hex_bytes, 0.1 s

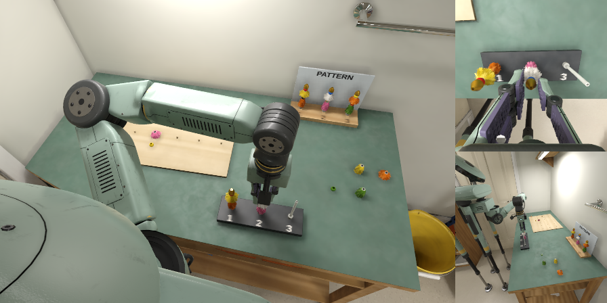R 74 607 298, 0 100 0, 98 0 -22, 20. Base. Camera 738, -2 82 57, 100 2 0

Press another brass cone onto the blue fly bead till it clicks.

800800800800800800C6A800800800
